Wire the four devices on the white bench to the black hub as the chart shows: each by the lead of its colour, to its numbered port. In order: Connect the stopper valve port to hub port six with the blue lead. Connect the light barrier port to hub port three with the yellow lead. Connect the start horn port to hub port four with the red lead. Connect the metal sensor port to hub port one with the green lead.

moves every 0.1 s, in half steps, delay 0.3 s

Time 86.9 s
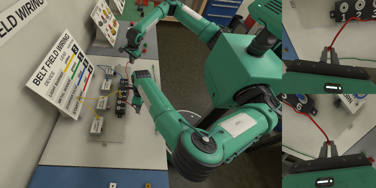C553 R494662445493600505429492570011e560589509 L509664345498598481523519595011e543587272

R479488508482516511500e515506518 L495486534514468515500
R475490511482512515500 L493486535514470515500
R471494511481508519500 L491488541511474518500
R468500513482504523500 L489492547507478523500e486488535
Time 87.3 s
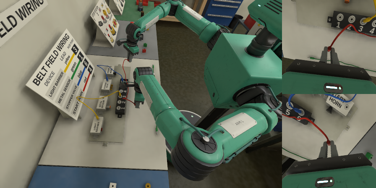C553 R491660446488599494439497579011e563591512 L508662352492599489501511599011e543587272

R468500513481500525500 L486494556501486530500e481482553
R468500513483500526500 L482496561498494533500e477484568
R468498515483500526500 L482500568494498536500
R467498512483500526500 L479500569492500537500
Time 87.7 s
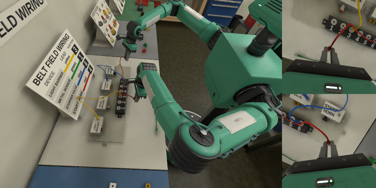C553 R484659449475595483445500583011e567593517 L506660361480598494480502598011e541585276

R467498512481500525500 L481498572491500539500
R468498513484500524500 L481498570492500537500
R472498510484500522500 L483498564493500535500e488494595
R477498507487500519500 L487496553493500529500
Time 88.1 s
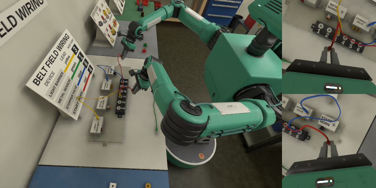C553 R476659452455584470445500583011e574600523 L501660377453588489477500597011e535581298

R484498505491500516500 L490496537495500522500
R491498503494500511500 L495498522498500514500
hold
hold
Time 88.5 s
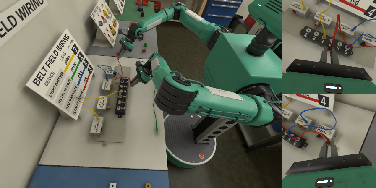C553 R470659455445574463445501583011e577603525 L497660389436575485477500597011e533580312

L503498499
hold
hold
hold
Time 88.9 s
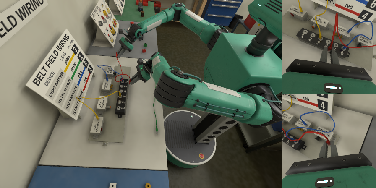C553 R469659456441571461445500583011e578604526 L496660392431571484476500597011e533581317

R502496494 L501498496
L502498494
L502498494
hold
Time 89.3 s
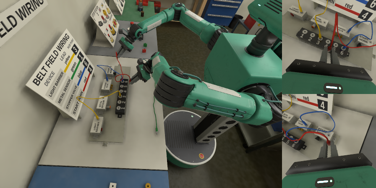C553 R469659456441571461445500583011e578604526 L496660392431571484477500597011e533581317

hold
R494502492 L491504495
R482510484 L477510492497500501500
R466520470e456504469 L460522487
R457526465e449508462 L451528484
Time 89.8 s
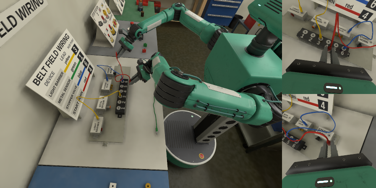C553 R469659455441571461445500583011e577604526 L496660392432571484477500597011e533581316

R458524467500500500500e455510464 L451528482
R469518473e462512469 L463520486
R480516483e472512476 L476518490
R490516491e480510483 L487516496
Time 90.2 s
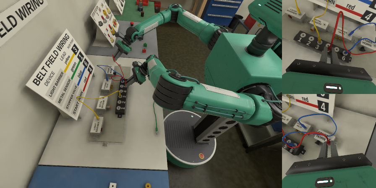C553 R462663451441571461444500583011e570605521 L488664390431571483476501597011e532584316

R497514495 L494514498
R501508496 L501510498
R503504497
hold
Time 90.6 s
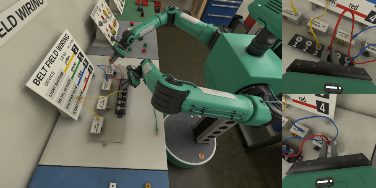C553 R456668447441571461444500583011e564607516 L482669388431571483476501597011e531588315

hold
hold
L503498499
hold
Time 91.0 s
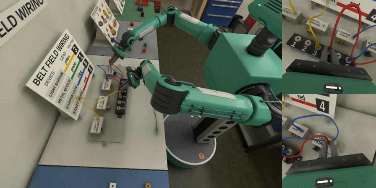C553 R456669447441571461445500583011e564608516 L482671388431571483476501597011e531589315

hold
hold
hold
hold
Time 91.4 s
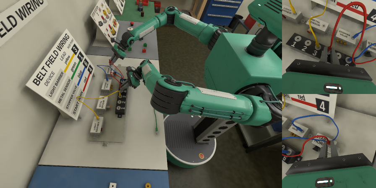C553 R456669447441571461445500583011e564608516 L482671388431571483476501597011e531589315

hold
hold
hold
hold
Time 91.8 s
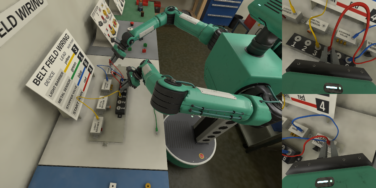C553 R456669447441571461445500583011e564608516 L482671388431571483476501597011e531589315

hold
hold
hold
hold
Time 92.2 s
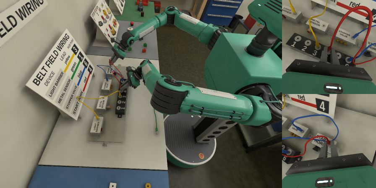C553 R456669447441571461445500583011e564608516 L482671388431571483476501597011e531589315

hold
hold
hold
hold
